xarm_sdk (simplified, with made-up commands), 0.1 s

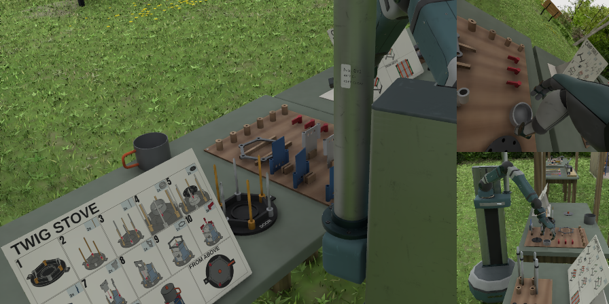R 569 448 60, -7 -6 -100, 76 64 -9, 71, tips 15 4 125, 21 90 126, 4 89 125. Base. Camera -689 -88 737, 69 53 -49, 56 -82 -10
arm.set_servo_cartesian([568.8, 448.0, 59.7, -174.6, 0.2, 130.3])
arm.set_gripper_position(626)
arm.move_thumb(15.3, 3.9, 124.7)
arm.move_index(21.1, 89.9, 125.8)
arm.move_middle(3.8, 89.3, 125.2)
base.move(0.0, 0.0, 0.0)

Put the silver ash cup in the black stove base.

arm.set_servo_cartesian([569.0, 447.7, 58.7, -174.6, 0.1, 130.4])
arm.set_gripper_position(619)
arm.move_thumb(15.4, 5.7, 124.7)
arm.move_index(21.1, 88.4, 125.8)
arm.move_middle(3.7, 87.4, 125.2)
base.move(-0.2, 0.0, 0.0)
